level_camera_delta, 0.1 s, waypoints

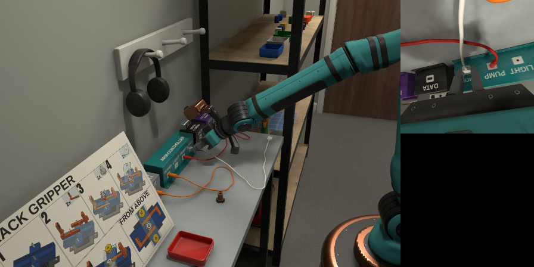R -35 639 1144, -70 66 28, -37 0 -93, 17. Camera 682, -1 45 89, 100 3 0

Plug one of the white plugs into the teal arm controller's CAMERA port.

R492500504500500501483
